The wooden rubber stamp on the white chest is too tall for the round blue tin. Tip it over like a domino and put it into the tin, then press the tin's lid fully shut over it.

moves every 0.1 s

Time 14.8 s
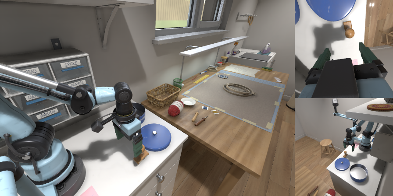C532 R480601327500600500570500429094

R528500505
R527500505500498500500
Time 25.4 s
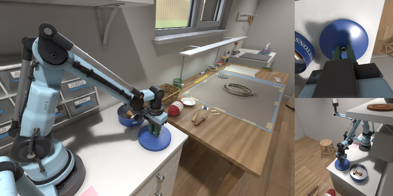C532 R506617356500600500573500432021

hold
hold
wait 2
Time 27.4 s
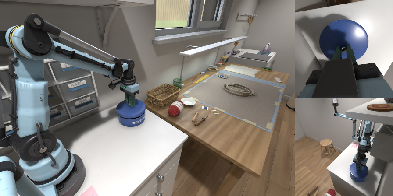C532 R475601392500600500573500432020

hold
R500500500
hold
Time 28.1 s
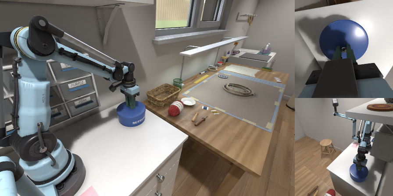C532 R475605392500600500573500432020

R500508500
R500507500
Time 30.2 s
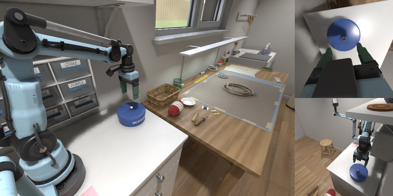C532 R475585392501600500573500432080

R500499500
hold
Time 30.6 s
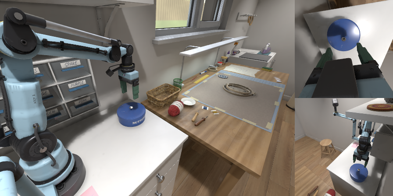C532 R475585392501600500573500432080

hold
hold
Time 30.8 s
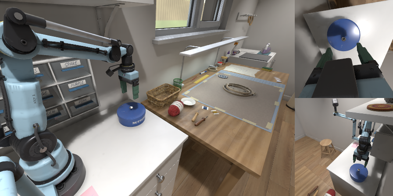C532 R475585392501600500573500432080

hold
hold
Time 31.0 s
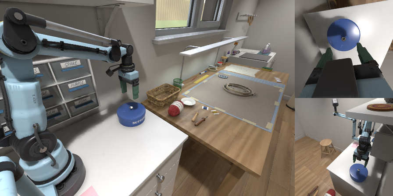C532 R475585392501600500573500432080

done
